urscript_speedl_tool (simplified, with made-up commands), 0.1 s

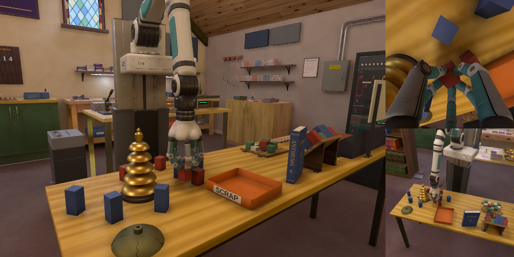R -21 260 718, 0 100 0, 71 0 -70, 26, tips 0 -23 146, 21 -6 145, 8 19 144, -8 19 144, -20 -6 146. Camera 1055, 0 19 98, 100 -2 0

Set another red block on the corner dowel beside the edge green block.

speedl(in_tool([0.095, 0.006, -0.172, -0.01, -0.01, 0.07]), a=5)
rq_move(237)
set_thumb([0.000, 0.000, 0.000])
set_index([0.000, 0.000, 0.000])
set_middle([0.000, 0.000, 0.000])
set_ring([0.000, 0.000, 0.000])
set_little([0.000, 0.000, 0.000])
